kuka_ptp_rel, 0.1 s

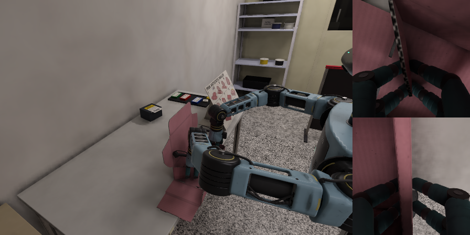R joints 87 29 -96 84 -92 82 -40, 515 -112 849, 1 0 -100, 10 -99 0, 5, tips 19 -14 128, 19 7 126, -19 7 127, -19 -13 129. L joints 96 22 -111 81 -88 71 -3, 540 93 839, 12 5 -99, 47 -88 1, 0, tips 19 2 128, 19 -10 128, -19 -5 129, -19 5 129. Torso joints 638. Base. Camera 201 662 1501, 51 -72 -48, -83 -56 -5

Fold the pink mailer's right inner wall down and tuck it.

R: PTP_REL {A1 -0.02, A2 0.03, A3 -0.01, A4 -0.02, A5 -0.01, A6 -0.04, A7 -0.05}
R: GRIP(10.1)
R: SET_thumb({thumb_x 0.0, thumb_y -1.7, thumb_z 0.0})
R: SET_index({index_x 0.0, index_y 1.8, index_z 0.2})
R: SET_middle({middle_x 0.0, middle_y 1.8, middle_z 0.2})
R: SET_ring({ring_x 0.0, ring_y -1.7, ring_z 0.0})
L: PTP_REL {A1 0.03, A2 0.00, A3 0.00, A4 0.08, A5 -0.02, A6 0.02, A7 0.07}
